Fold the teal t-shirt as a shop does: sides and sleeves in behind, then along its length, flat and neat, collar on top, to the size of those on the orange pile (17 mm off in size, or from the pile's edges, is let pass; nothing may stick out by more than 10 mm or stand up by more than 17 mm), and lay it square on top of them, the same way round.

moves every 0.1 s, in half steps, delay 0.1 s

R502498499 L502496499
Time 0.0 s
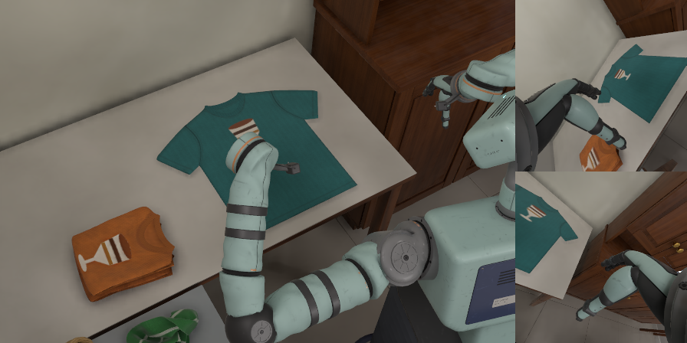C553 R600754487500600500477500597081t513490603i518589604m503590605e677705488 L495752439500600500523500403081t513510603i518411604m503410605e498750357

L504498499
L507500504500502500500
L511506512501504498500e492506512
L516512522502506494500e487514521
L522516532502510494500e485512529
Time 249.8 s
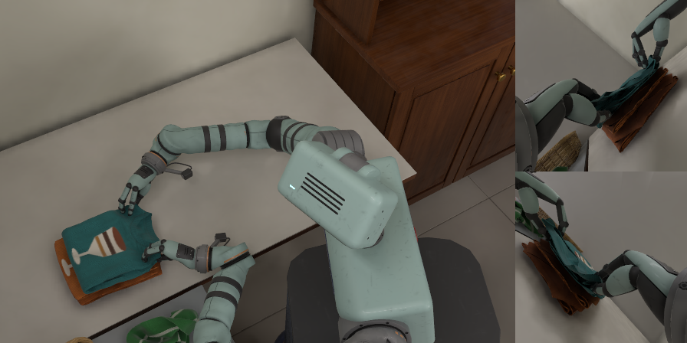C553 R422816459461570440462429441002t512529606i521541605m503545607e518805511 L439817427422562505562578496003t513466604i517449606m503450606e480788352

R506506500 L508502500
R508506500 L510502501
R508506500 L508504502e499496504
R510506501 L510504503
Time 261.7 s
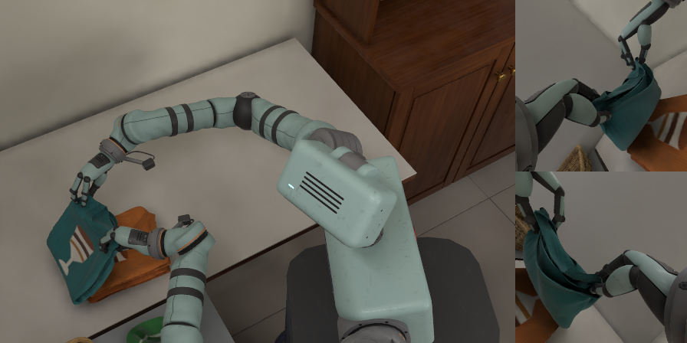C553 R403790448459576450453435440001t512528606i521540605m503544607e497784512 L423792419437577507577563493003t513468604i518451605m503453606e472767339

R528520511 L524520509500498508500
R528522512498498501500 L524522509500500508500
R528522511 L523520507502500507500
R524520509499498502500 L521520506502498507500e505518512
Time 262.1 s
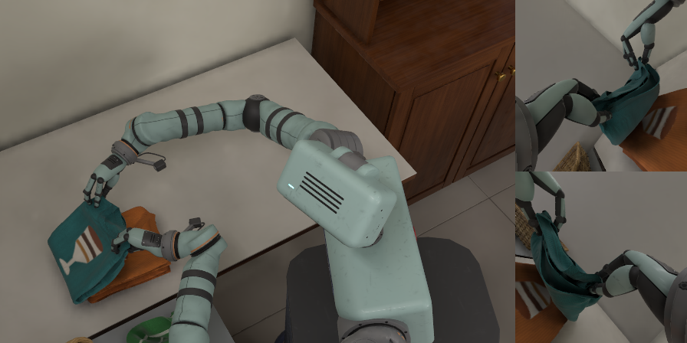C553 R409796451460575447454434441001t512528606i521541605m503544607e503789514 L427797421433574507574567493003t513468604i518451605m503453606e474773342

R520520508499496502500 L519520506500498506500
R519520508498496501500 L519520508500500506500
R519518508 L517520505500500506500
R519520508498498501500 L517518505500498506500
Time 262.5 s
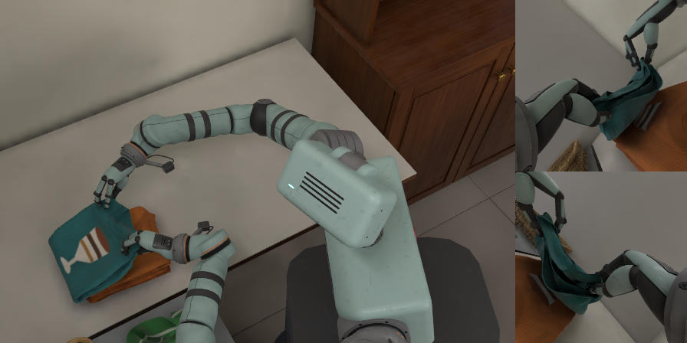C553 R413801453460574446456432441001t512528606i521541605m503544607e507794514 L431802423429570506570571494003t513468604i518451605m503453606e475778344

R519520508 L519520506500498506500
R517520507498498501500 L517520505501500504500
R517518505498498501500 L515518505501500504500
R517518505498498501500 L515518505500500506500e505512512
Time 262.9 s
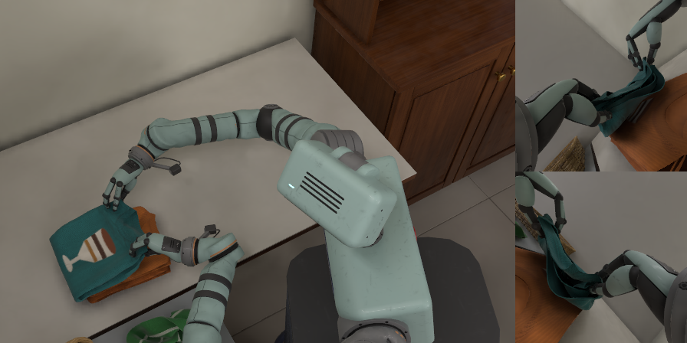C553 R416806455460572444458431442001t512528606i521541605m503544607e511798514 L434807425427568506567574495003t513468604i518451605m503453606e477783347

R515516505 L514516502500500506500e505510512
R511514503499498502500 L512514502501498504500e506512508
R510510503 L511512503501500502500
R508506502 L508506502501500502500
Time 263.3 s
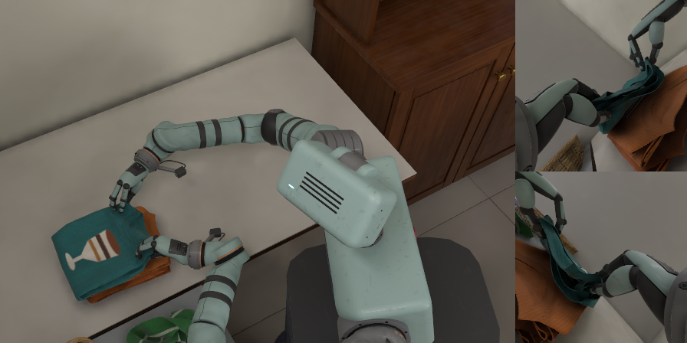C553 R419810456460571443459430442001t512528606i521541605m503544607e514801513 L437811426424565506565576495003t513468604i518451605m503453606e478786349

R506502500 L504502499
hold
hold
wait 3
R502496499498500501500
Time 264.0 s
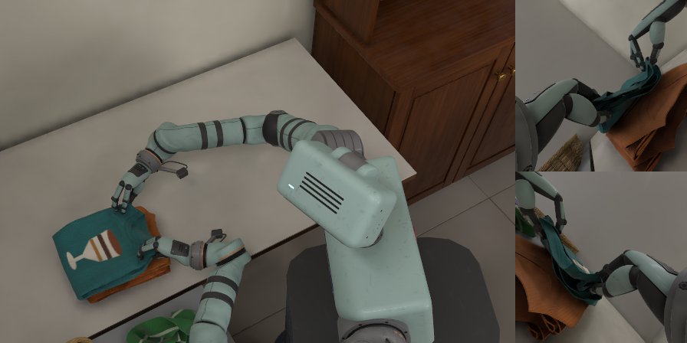C553 R419810456460571443459430442001t512528606i521541605m503544607e515802513 L437812426424564506564576495003t513468604i518451605m503453606e479786349

hold
hold
hold
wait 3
L504498499499500502500
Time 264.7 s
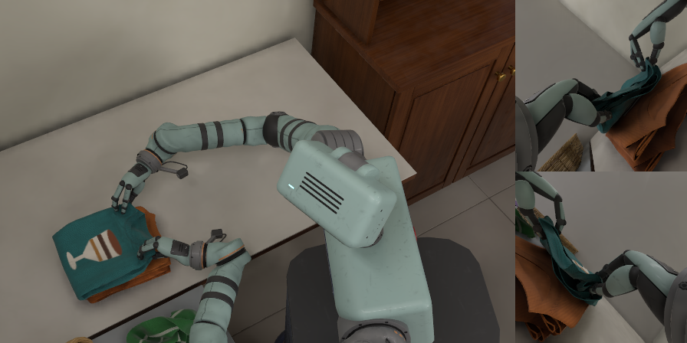C553 R419810456459570442459429443001t512528606i521541605m503544607e515802512 L437812426424564506564576495003t513468604i518451605m503453606e479786349

R504498501 L504500499
R505500504499500502500 L506500500501498504500
R505502504498500501500 L508502502
R505504504497500503500 L508504502501498504500
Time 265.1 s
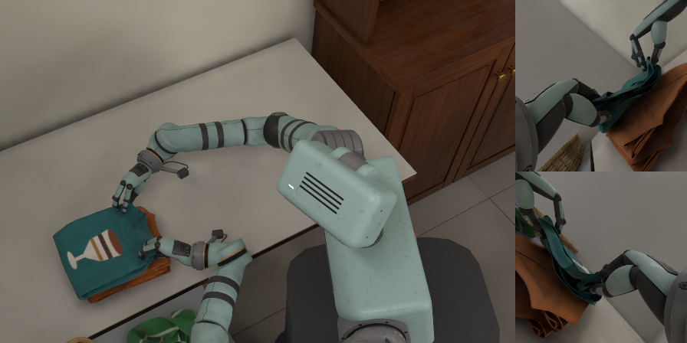C553 R420811457459570441460428443001t512528606i521541605m503544607e516803512 L437812426422563505563578496003t513468604i518451605m503453606e480788350

R507504504497500503500 L508504500500496506500
R508504502498500501500 L508504502500496506500
R506502502498500501500 L508504502501498504500
R505500504 L504502499
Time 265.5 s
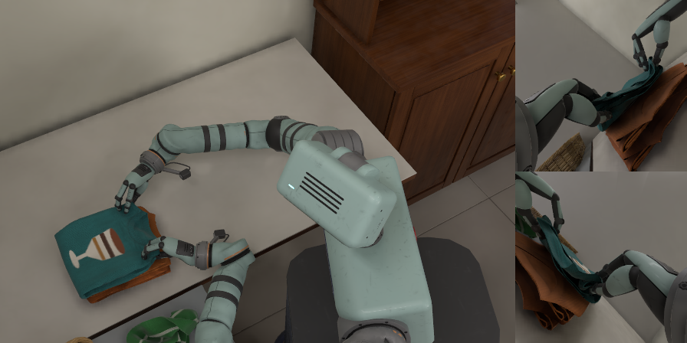C553 R421813458458567439461426445001t512528606i521541605m503544607e517805511 L439814427420559503559580498003t513468604i518451605m503453606e481790352

R504500501498500501500 L504500499501500502500
hold
Ri496490496
Rt502516495i497493497m501494497
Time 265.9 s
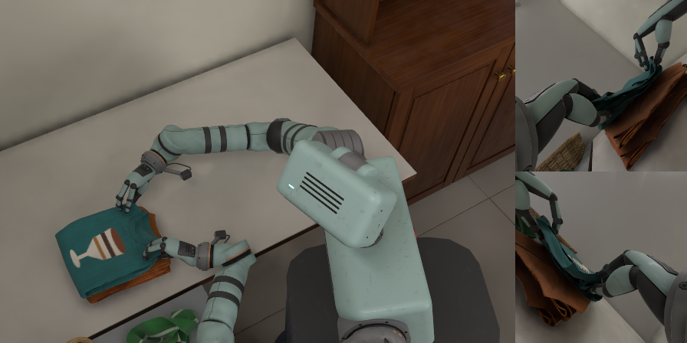C553 R421813459457567439462425446002t512528606i520541605m503544607e518806510 L439814427419559503559581498003t513468604i518451605m503453606e482791352

Rt501511497i497498499m501497498 L501496498500498500500
R501494496t501502498i498508500m500504498 L500494500t500492497i500506498m501504498
R501492496500502500500t501507498i499504500m500500498 L500492500499498502500t500499499i500502499m500500499
R501492496t502501498i499508498m500505498 L499492498499496502500t499505500i500497500m500496499
R499494496499502502500t502502499i499505499m500502499 L499492498t499504500i500499500m500497499
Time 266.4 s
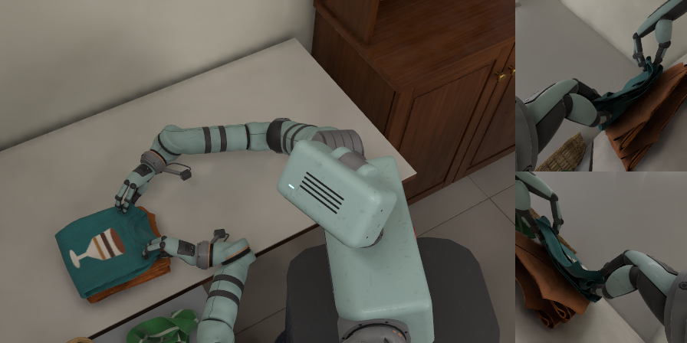C553 R420813458457567439461425446004t512530605i518546605m503547606e518806511 L438814427419558502558581499006t513469604i518451605m503452606e482791353

R499492496t502495499i498510498m500508499 L498490499502496501500t499508500i500493500m500492499
R499492496500502500500t501496499i499505500m500504500 L498490499t500505500i500497500m500496500
R501492496500502500500t500491500i500507501m500508500 L499490498499496502500t500508500i500493500m500493500
R501492496499502502500t499494501i501503502m500504501 L499490498499496502500t500502500i500497500m500498500
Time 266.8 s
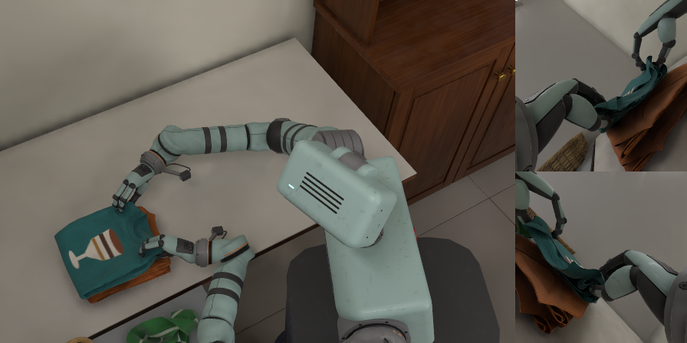C553 R420812458456566439461425447015t513527604i517555604m504553605e518806510 L437812427419558500558581501019t513477604i518446605m503445605e482792354

R499492496t499492501i501506501m500507501 L498492499t500505500i500494500m500494500
Rt500496500i501502500m500503500 L498494499500498500500t500502500i500498500m500498500
R501494496500502500500t500495500i500504500m500504500 Lt500504500i500496500m500495500
Rm500503500 L501494498499498502500
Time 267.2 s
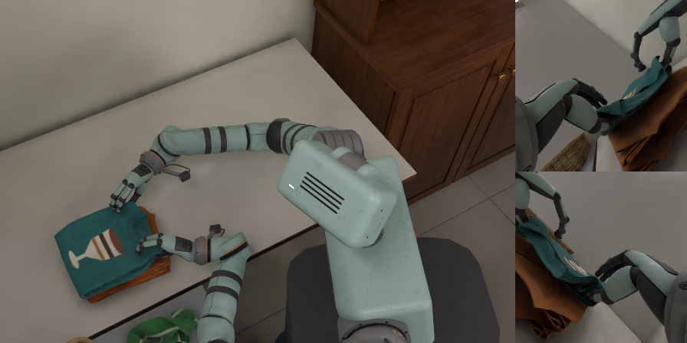C553 R419811457455566440461425447028t513519604i518560605m503560605e518806510 L437812427418558498558582502028t512481604i518440605m503440605e483792355

hold
hold
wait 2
L504498499
R504496499 L506498500
